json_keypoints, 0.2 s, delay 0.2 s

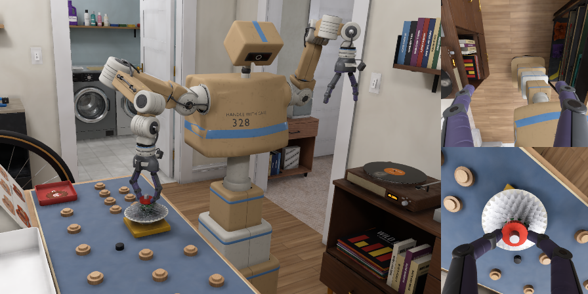R 268 -522 977, 0 0 -100, 85 52 0, 34, tips 0 -26 146, 0 25 147. L 361 192 1274, 0 0 -100, 0 -100 0, 126, tips 0 75 146, 0 -74 147. Base. Camera 1430 -945 1540, -82 49 -30, 50 87 5
{"right": {"points": [268.4, -522.2, 1096.6, 245.1, -536.2, 976.6, 291.6, -508.0, 976.6], "thumb": [0.0, -25.7, 146.0], "index": [0.0, 25.2, 146.6]}, "left": {"points": [360.6, 192.3, 1393.6, 360.8, 119.3, 1273.6, 360.7, 265.4, 1273.6], "thumb": [0.0, 74.5, 146.0], "index": [0.0, -74.0, 146.5]}, "base": [0.0, 0.0, 0.000]}

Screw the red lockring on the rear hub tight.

{"right": {"points": [267.8, -522.4, 1096.7, 248.7, -516.5, 976.8, 286.7, -527.7, 976.7], "thumb": [0.0, -14.2, 142.8], "index": [0.0, 8.4, 141.6]}, "left": {"points": [360.7, 192.9, 1393.5, 360.9, 119.7, 1273.6, 360.7, 265.8, 1273.4]}, "base": [-0.1, 0.0, 0.000]}
